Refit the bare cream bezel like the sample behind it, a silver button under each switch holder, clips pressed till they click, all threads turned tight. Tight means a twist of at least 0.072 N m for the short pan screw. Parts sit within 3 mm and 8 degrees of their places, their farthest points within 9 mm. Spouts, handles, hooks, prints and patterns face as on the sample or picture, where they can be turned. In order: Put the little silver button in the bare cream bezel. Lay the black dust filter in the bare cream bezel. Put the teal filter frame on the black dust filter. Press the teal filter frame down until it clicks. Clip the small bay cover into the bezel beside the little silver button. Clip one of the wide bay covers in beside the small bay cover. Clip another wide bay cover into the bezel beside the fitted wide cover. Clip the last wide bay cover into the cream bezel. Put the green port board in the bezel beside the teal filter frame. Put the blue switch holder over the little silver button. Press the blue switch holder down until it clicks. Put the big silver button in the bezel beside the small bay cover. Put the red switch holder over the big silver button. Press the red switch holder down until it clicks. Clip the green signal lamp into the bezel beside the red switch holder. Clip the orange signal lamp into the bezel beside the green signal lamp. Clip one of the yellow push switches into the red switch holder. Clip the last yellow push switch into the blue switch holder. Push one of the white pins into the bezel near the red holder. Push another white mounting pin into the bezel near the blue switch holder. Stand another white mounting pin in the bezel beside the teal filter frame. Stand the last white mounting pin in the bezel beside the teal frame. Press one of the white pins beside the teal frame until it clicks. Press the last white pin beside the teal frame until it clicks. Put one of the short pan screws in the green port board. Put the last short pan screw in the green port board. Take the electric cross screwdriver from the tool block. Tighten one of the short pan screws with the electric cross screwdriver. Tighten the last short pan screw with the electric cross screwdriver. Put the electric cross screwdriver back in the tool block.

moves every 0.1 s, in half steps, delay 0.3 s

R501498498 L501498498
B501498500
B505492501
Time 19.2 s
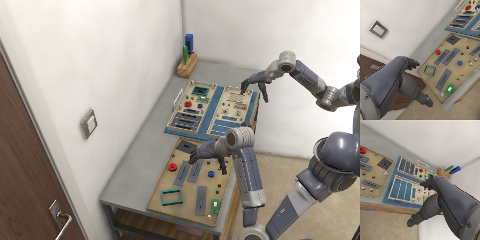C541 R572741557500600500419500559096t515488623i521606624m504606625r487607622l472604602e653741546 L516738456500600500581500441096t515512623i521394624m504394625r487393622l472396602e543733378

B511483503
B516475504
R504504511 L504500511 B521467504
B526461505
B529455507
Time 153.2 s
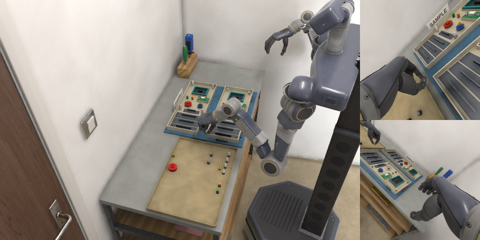C541 R620751665480597486402479500066t514506625i521587626m504587625r488588622l472589609e684766636 L520788557495600503585506448001t515465624i516442625m507456563r491459557l479460552e586785495

L542498577502536501500
L543500576503536500500e456484515
L543500576503534500500e455480519
L542502577501534498500
L542506577501534498500
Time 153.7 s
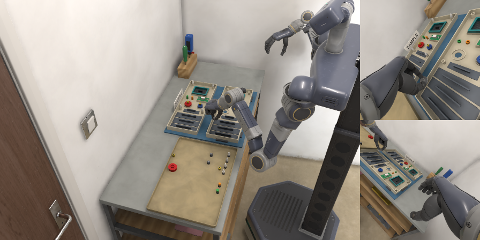C541 R620751666480597486402479500066t514506625i521587626m504587625r488588622l472589609e684766636 L531786579496600504564505423002t515465624i516442625m507455563r490457556l478458551e575782499

L542512575502534501500
L538526566502534501500
L532540556503532500500
L520548532503522500500
L508548509503512500500
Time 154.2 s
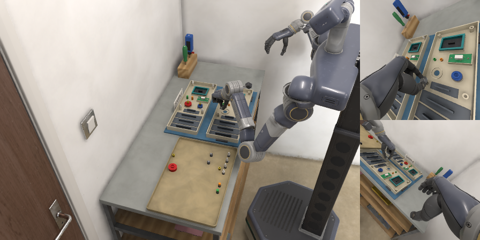C541 R620751666480597486402479500066t514506625i521587626m504587625r488588622l472589609e684766636 L543788600498600505536505407002t515465624i516442625m507455563r490457555l478458551e564776506

L501530498500506500500
L498510496500502500500
L500500497
hold
hold
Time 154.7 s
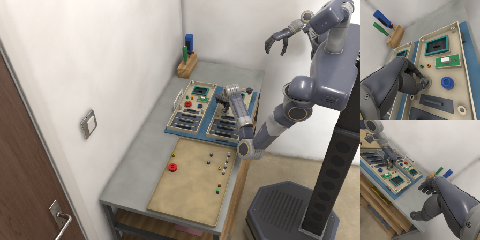C541 R620751665480597486402479500066t514506625i521587626m504587625r488588622l472589609e684766636 L548799609499600505519505402002t515465624i516442625m507455563r490457555l478458551e564777508

hold
hold
L500498497
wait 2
L498504496
L498510496
L498512496
L500508497
L500506497
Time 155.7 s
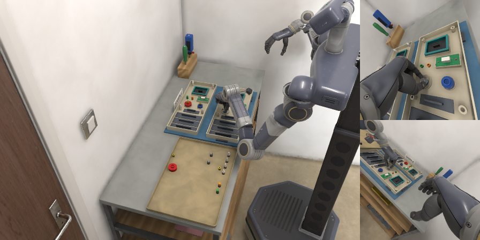C541 R620751666480597486402479500066t514506625i521587626m504587625r488588622l472589609e684766636 L548799608499600506519506402002t515465624i516442625m507455563r490457555l478458551e564777508

L501506498
hold
hold
hold
Lt501495499i501505499
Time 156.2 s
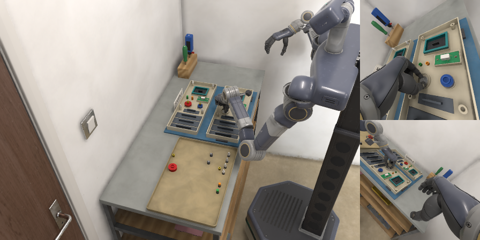C541 R620751666480597486402479500066t514506625i521587626m504587625r488588622l472589609e684766636 L547802608499600506519506402002t515465624i516442625m507455563r490457555l478458551e566777507

L500498497t500501500i500501500
Lt500502500i500499500
Lt500503500i500497500
Lt500503500i499496500
Lt500502500
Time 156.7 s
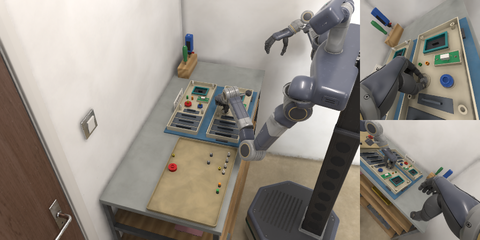C541 R620751666480597486402479500066t514506625i521587626m504587625r488588622l472589609e684766636 L547802608499600506519506402003t515466624i516441626m507455563r490457555l478458551e566777507

Lm500500501
hold
L503494497
L503474497
L498450493t500504500i500497499m500501501r500501501l500501501e475484505
L481436473t500512500i500488499m500501505r500501502l500500503e470482495
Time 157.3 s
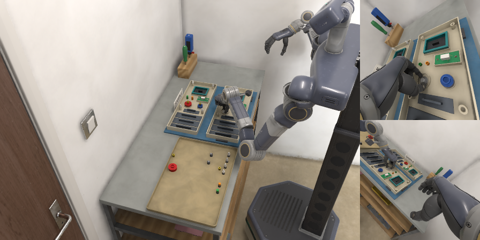C541 R620751666480597486402479500066t514506625i521587626m504587625r488588622l472589609e684766636 L547802608499600506519506402008t515468624i515437626m507455563r490457555l478458551e566777507

L463436448t500516500i500484500m499500505r500502506l500501504e477486481
L447454426m499500506r500501504l501502506e490496465
L440476413m500500506r500501506
L436490409498500499500m500501505r500501505l500500502
L436496409r500502503l500500502
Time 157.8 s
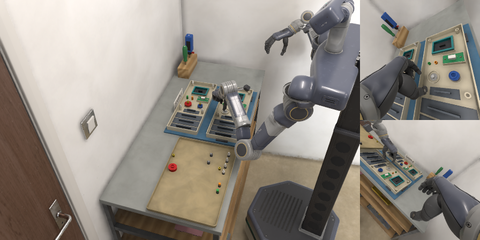C541 R620751666479597486402479500066t514506625i521587626m504587625r488588622l472589609e684766636 L542788601499600506519506402027t514482624i515424625m506456568r490459560l478459554e561775506

L436498409r500500502
L436500409r500500501
L436500409e498492462
L436500409497500500500l501501501
L436498409
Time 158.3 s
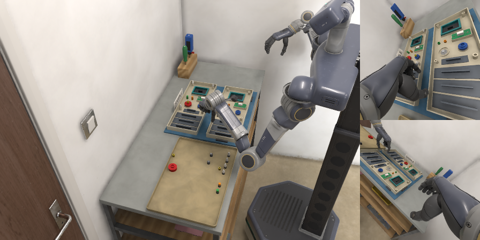C541 R620751666479597486402479500066t514506625i521587626m504587625r488588622l472589609e684766636 L524786577499600505519506402032t514486624i515421626m506457574r490460565l478460559e563776494

L436498409
L436500409
L436500409
L436500409
L436498409497500500500e472466468
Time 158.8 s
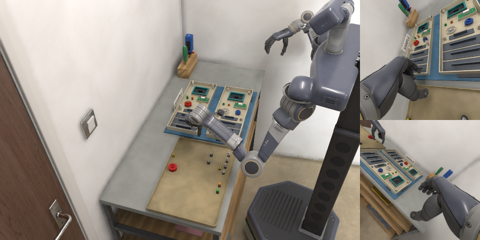C541 R620751665480597486402479500066t514506625i521587626m504587625r488588622l472589609e684766636 L506787552499600504519504402032t514486624i515421626m506457574r490460566l479461560e563774485

L437500410
L437506410
L439518414
L444528421
L461540444
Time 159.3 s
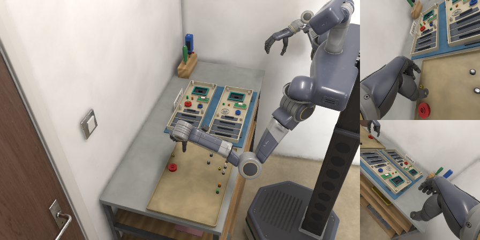C541 R620751665480597486402479500066t514506625i521587626m504587625r488588622l472589609e684766636 L488787528499600503519503402032t514486624i515421626m506457574r490460566l479461560e557766477

L479544469
L492528488
L500508497
hold
hold
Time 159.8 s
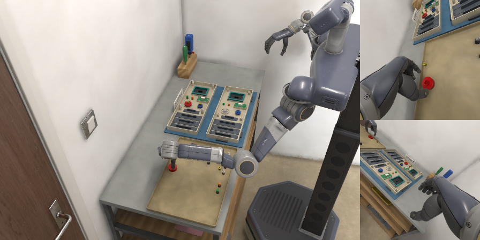C541 R620751665480597486402479500066t514506625i521587626m504587625r488588622l472589609e684766636 L476796513500600503519503402032t514486624i515421626m506457574r490460566l479461560e552761475

hold
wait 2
L503498503
hold
L503500500
L501500498
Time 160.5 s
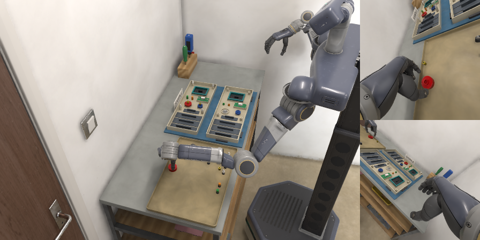C541 R620751665480597486402479500066t514506625i521587626m504587625r488588622l472589609e684766636 L476797513499600503519503402032t514486624i515421626m506457574r490460566l479461560e552761475

hold
L501506498
L504518495
L504528495
L503528497
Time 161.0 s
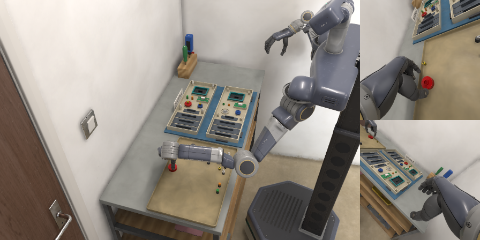C541 R620751665480597486402479500066t514506625i521587626m504587625r488588622l472589609e684766636 L476797513499600503519503402032t514486624i515421626m506457574r490460566l479461560e552761475

L501520498
hold
L503502500
Lt501496500i500504500
Lt501495500i500505500
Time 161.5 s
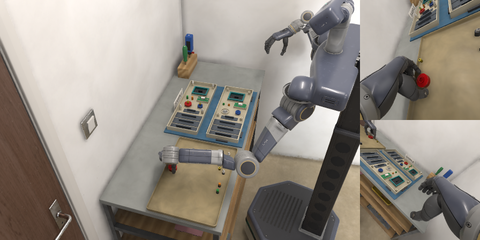C541 R620751665480597486402479500066t514506625i521587626m504587625r488588622l472589609e684766636 L477803512499600503519503402032t514486624i515421626m506457574r490460566l479461560e553763476

L501498498i500505500
Lt500496500i500505500
Lt500497500i500505500
Lt500497500
Lt500499500
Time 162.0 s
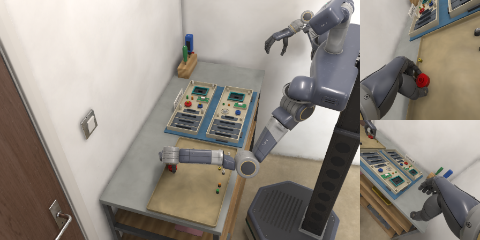C541 R620751665480597486402479500066t514506625i521587626m504587625r488588622l472589609e684766636 L477803512499600503519503402026t515482624i515425626m506457574r490460566l479461560e553763476

Lt500493499i501508498m500500499r500500499l500499498
Lt501488498i502513497m500500497r500500497l501500497
Lt501486498i502514497l501500497
Lt501485497i501513497m500500497r500500497l501500497
Lm500500497r500500497
Lm500500497r500500497l500500498
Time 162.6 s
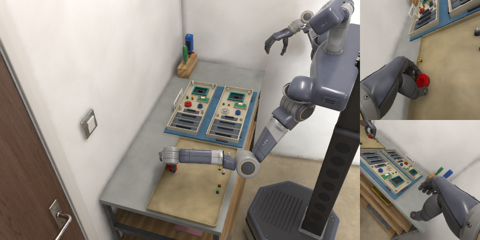C541 R620751665480597486402479500066t514506625i521587626m504587625r488588622l472589609e684766636 L477803512499600503519503402022t515480624i516430625m506457573r490460565l479461558e553763476

Li501514497m500500497r500500497l500500498
hold
L501496498m500500497r500499497l500499498
L501480498
L503460503m500500497l500499498e493488489
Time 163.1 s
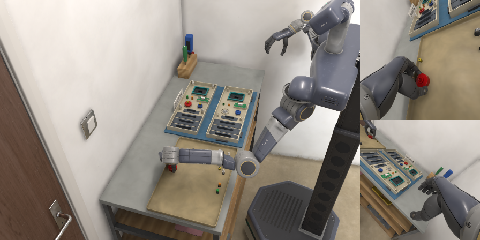C541 R620751665480597486402479500066t514506625i521587626m504587625r488588622l472589609e684766636 L477803512499600503519503402021t515479624i515430625m506457568r490460560l479461555e553763476

L514440517500502500500
L527430533500504500500m500499498r499499499l500499499
L543442555500506500500
L556462573500506500500
L561480583501506498500m500499500r500498499
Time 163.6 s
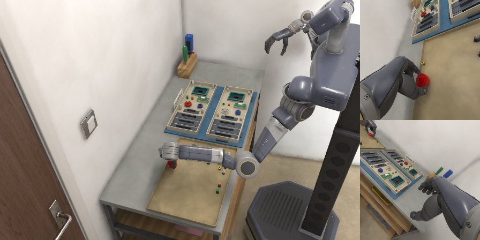C541 R620751665480597486402479500066t514506625i521587626m504587625r488588622l472589609e684766636 L478796514499600503518503402021t515479624i514429625m506456564r491460557l479459552e553761474

L562492584500506497500
L562498584500508500500e514520520
L564498583500508500500e513518519
L564498583501506498500e511518525
L562500584501506498500e508518528
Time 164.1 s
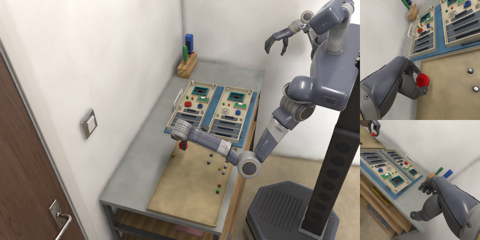C541 R620751665480597486402479500066t514506625i521587626m504587625r488588622l472589609e684766636 L492786533500600502513502401022t515479624i514429625m506455563r490457556l478459551e556767479

L562500584500506500500e507514529
L562500584500506500500e504510529
L564498583502506501500e500508531
L564498583502506501500e497506531
L564498583500506500500
